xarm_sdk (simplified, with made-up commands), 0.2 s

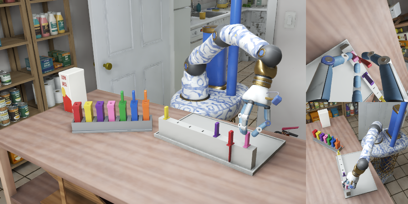R 540 463 1107, 45 -5 -89, 36 -90 23, 27, tips 0 -22 146, 19 11 147, -18 11 147. Base. Camera 1478 784 1611, -74 -55 -38, -59 81 -4
arm.set_servo_cartesian([540.0, 462.5, 1107.0, 165.3, -22.8, 27.8])
arm.set_gripper_position(162)
arm.move_thumb(0.0, -21.6, 146.3)
arm.move_index(18.8, 10.9, 146.9)
arm.move_middle(-18.3, 10.9, 146.7)
base.move(0.0, 0.0, 0.0)

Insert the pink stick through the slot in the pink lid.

arm.set_servo_cartesian([541.0, 462.4, 1093.6, 165.6, -22.6, 27.7])
arm.move_thumb(0.0, -21.4, 147.1)
arm.move_index(18.7, 10.8, 146.9)
arm.move_middle(-18.1, 11.1, 146.7)
base.move(-0.1, 0.1, 0.0)
